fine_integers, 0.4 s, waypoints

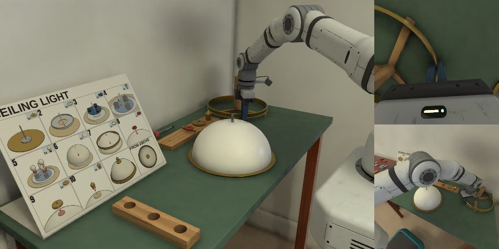R 665 -393 18, 1 0 -100, -71 71 0, 5. Base. Camera -10 744 497, 61 -70 -37, -76 -65 -1
66545,-39300,1753,-12024,28929,-21,499,0,0,0

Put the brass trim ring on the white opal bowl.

66542,-39305,2121,-12036,28910,-32,47,-48,0,0
